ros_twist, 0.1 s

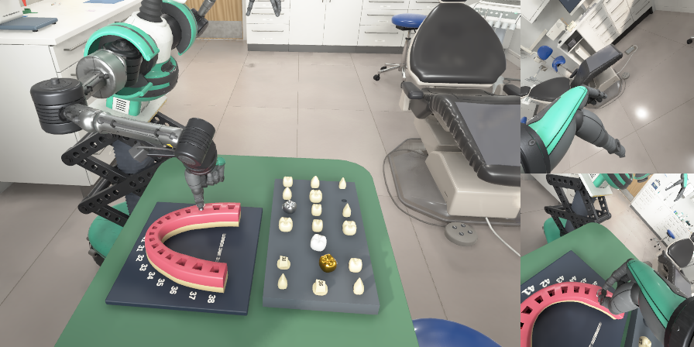R 378 -536 81, 0 0 -100, -17 99 0, 3, tips 16 32 124, 17 56 126, 6 45 63, -10 43 56, -22 42 51. L 409 435 278, 0 0 -100, -100 0 0, 96, tips 15 12 123, 21 -106 124, 4 -106 125, -13 -107 122, -28 -104 102. Base. Camera 584 -1186 584, -10 83 -55, 99 11 -1

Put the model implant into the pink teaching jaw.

right_twist: {linear: {x: 0.000, y: 0.000, z: 0.000}, angular: {x: -0.01, y: 0.02, z: -1.95}}
right_gripper: {position: 0.000}
right_thumb: {thumb_x: 0.000, thumb_y: 0.000, thumb_z: 0.000}
right_index: {index_x: 0.000, index_y: 0.000, index_z: 0.000}
right_middle: {middle_x: 0.000, middle_y: 0.000, middle_z: 0.000}
right_ring: {ring_x: 0.000, ring_y: 0.000, ring_z: 0.000}
right_little: {little_x: 0.000, little_y: 0.000, little_z: 0.000}
left_twist: {linear: {x: 0.000, y: 0.000, z: 0.000}, angular: {x: 0.00, y: 0.00, z: 0.00}}
left_gripper: {position: 0.096}
left_thumb: {thumb_x: 0.000, thumb_y: 0.000, thumb_z: 0.000}
left_index: {index_x: 0.000, index_y: 0.000, index_z: 0.000}
left_middle: {middle_x: 0.000, middle_y: 0.000, middle_z: 0.000}
left_ring: {ring_x: 0.000, ring_y: 0.000, ring_z: 0.000}
left_little: {little_x: 0.000, little_y: 0.000, little_z: 0.000}
cmd_vel: {linear: {x: 0.000, y: 0.000}, angular: {z: 0.00}}
